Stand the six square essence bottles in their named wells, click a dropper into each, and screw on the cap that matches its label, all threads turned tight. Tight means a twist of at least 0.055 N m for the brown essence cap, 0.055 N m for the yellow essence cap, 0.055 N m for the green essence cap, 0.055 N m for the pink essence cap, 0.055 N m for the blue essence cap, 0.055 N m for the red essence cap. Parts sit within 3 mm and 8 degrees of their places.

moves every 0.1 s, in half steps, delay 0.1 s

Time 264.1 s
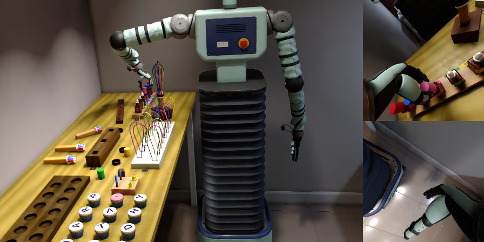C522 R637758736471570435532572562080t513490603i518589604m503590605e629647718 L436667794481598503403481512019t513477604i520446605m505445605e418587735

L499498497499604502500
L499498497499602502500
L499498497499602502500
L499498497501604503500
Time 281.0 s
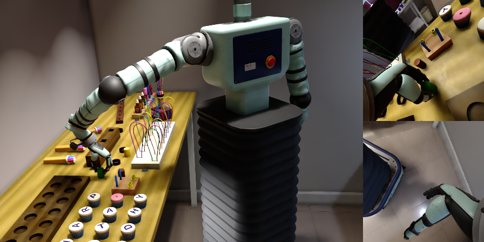C522 R616758678514570430490572569080t513490603i518589604m503590605e620647659 L409682588481598499402481493019t512477604i520445606m505446605e438590552

L501454503501464496500
L498446503501444496500t502487497
L495438504501430496500t502488497
L492436504503426495500t502490497i499507497m500505498
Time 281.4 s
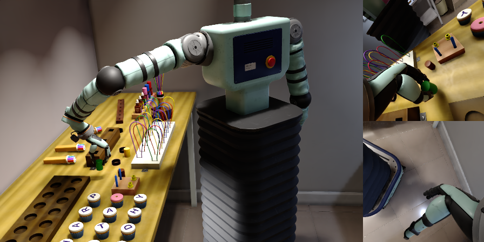C522 R616758678514570430490572569080t513490603i518589604m503590605e620647659 L409671588484598493410483461019t512477604i520446606m505446605e439578549

L492438509505426496500t502491498i499506498m500504499e523466465
Re500500500 L488440511505424496500t502492498e538494453
L483440508505424496500t502489497i498507498m500504498e543510449
L476442511505424496500t502488497m500505498e546522452
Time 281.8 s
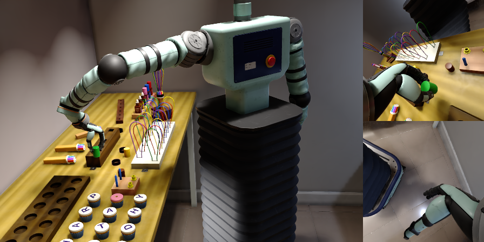C522 R616758678514570430490572569080t513490603i518589604m503590605e619646659 L407659590492599489440486421019t513478604i521446606m505446605e443573543

L470444513506424499500e543528461
L465452517504422501500t502487497i499508498e536534471
L460456521504422501500e524518482
L455464525506424502500m500506498e510504492
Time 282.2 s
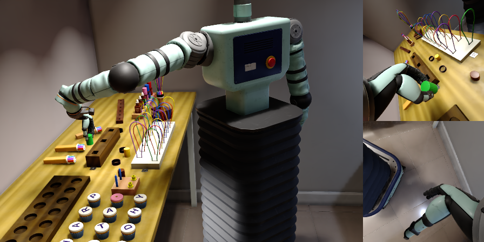C522 R616758678514570430490571569080t513490603i518589604m503590605e620647659 L399647593500600491502491400019t513477604i520445606m505446605e453579534

L451474527506426502500t502488497e499502502
L447484530505424503500e490496508
L449492531503424502500t502490497i499507498m500505498e484496513
L452500528502426504500t501491498m500504498e477494521
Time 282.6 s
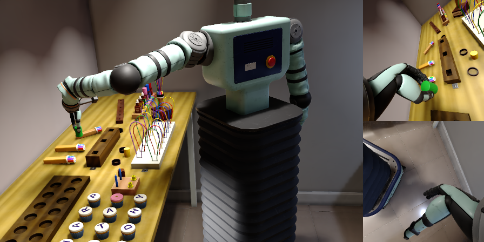C522 R616758678514570430490571569080t513490603i518589604m503590605e620647659 L388642599504600496556494417019t513477604i520445606m506446605e451578536

L457504525503430507500t501492498i499506498
L472508517503444507500
L483510511503460507500t501490498
L492506504502478504500
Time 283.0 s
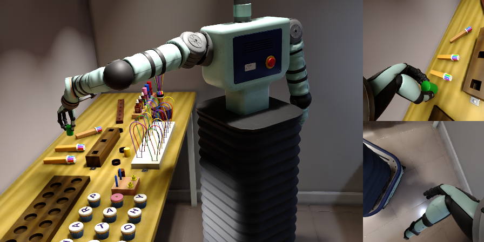C522 R616758678514570430490572569080t513490603i518589604m503590605e620647658 L380644603501600500588499452019t513478604i521446605m506447605e446578540

Lt501491498
hold
hold
hold
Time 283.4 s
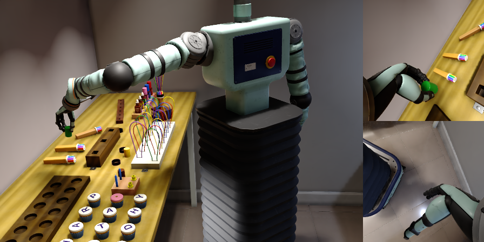C522 R616758678514570430490571569080t513490603i518589604m503590605e620647658 L379645604500600500590500457019t513478605i521446605m506446605e446578540

hold
B503499496
B513494485
B527487469
B538481456
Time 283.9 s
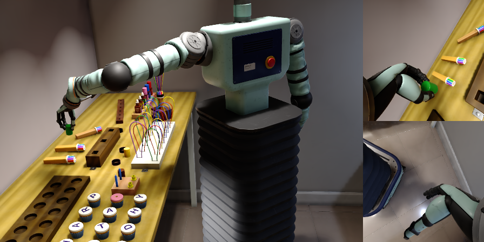C522 R618758680510571430493571570080t513490603i518589604m503590605e621647662 L378645616500600502588500453019t513478605i521446605m506446605e441578552

B546477447
L502496516497500501500 B550475443
B549475444
B542478450
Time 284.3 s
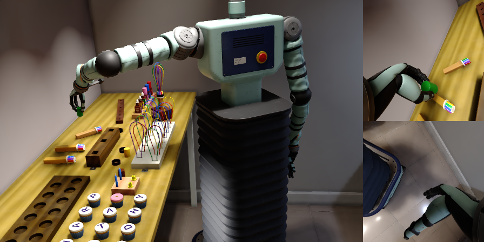C522 R626758694499569428505572569080t513490603i518589604m503590605e626647673 L378645673500600499579499439019t513478605i521446605m506446605e430578595

B532483461
B520490476
B509496489
B511499489
